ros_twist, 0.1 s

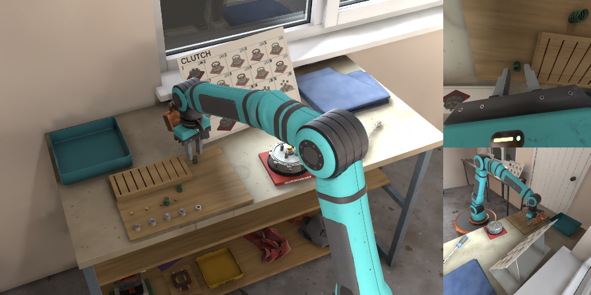R 804 -64 52, 0 0 -100, 0 100 0, 30. Camera -161 671 1103, 57 -50 -65, -68 -74 -2

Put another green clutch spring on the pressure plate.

twist: {linear: {x: 0.001, y: -0.003, z: -0.034}, angular: {x: 0.00, y: 0.00, z: 0.00}}
gripper: {position: 0.030}
